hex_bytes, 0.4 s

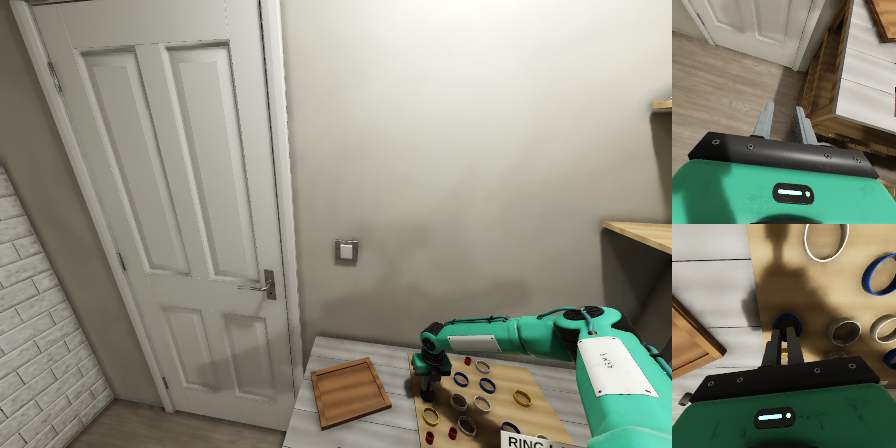R 307 791 556, 1 100 -1, 100 -1 -1, 9. L -322 743 177, 1 73 68, 100 1 -2, 30. Base. Camera 1605, 0 35 94, 100 0 0

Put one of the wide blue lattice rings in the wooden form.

80B80784B80F8067FFEB87F77BB7EA81D7FF7E0BA6800800800
